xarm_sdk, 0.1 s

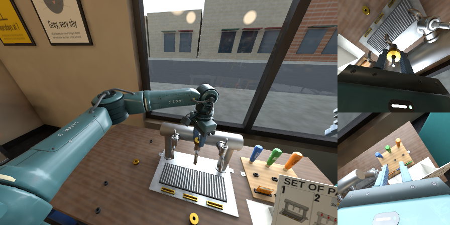R 498 -404 380, 49 -18 -85, -34 -94 1, 31. L 493 -5 259, 1 0 -100, 83 56 1, 35. Base. Head 15 30. Camera 116 24 607, 83 23 -51, 26 -96 0
right.set_servo_cartesian([497.8, -403.8, 380.0, 179.6, -31.3, -19.8])
right.set_gripper_position(239)
left.set_servo_cartesian([493.0, -4.7, 258.8, 179.6, 0.5, 124.4])
left.set_gripper_position(269)
base.move(0.0, 0.0, 0.0)
head.move(15.3, 30.4)

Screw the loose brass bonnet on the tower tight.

right.set_servo_cartesian([497.9, -403.8, 380.0, 179.6, -31.3, -19.8])
left.set_servo_cartesian([493.7, -4.6, 258.7, 179.2, 0.7, 124.5])
left.set_gripper_position(369)
base.move(-0.1, 0.0, 0.0)
